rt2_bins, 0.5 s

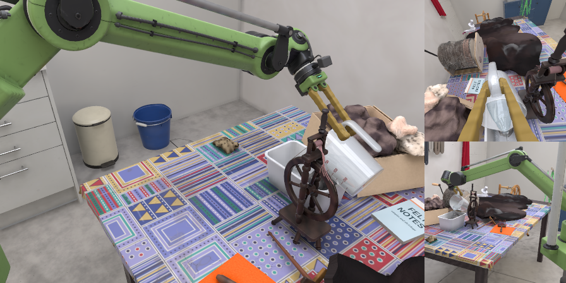R 865 535 1037, 59 -52 -62, -66 -75 1, 18. Camera 694 -264 1494, -17 83 -53, 98 18 -2

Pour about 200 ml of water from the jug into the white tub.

0 124 131 127 121 122 128 255
